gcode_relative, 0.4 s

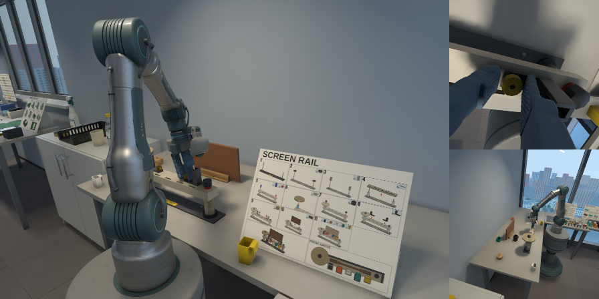R 314 239 140, 4 -19 -98, 24 -95 20, 32. Base. Camera -145 -645 588, 54 77 -34, 80 -59 -7

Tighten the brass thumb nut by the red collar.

G91 G1 X-4.6 Y1.4 Z-0.3 A-0.1 B0.2 C-23.3 S14.4
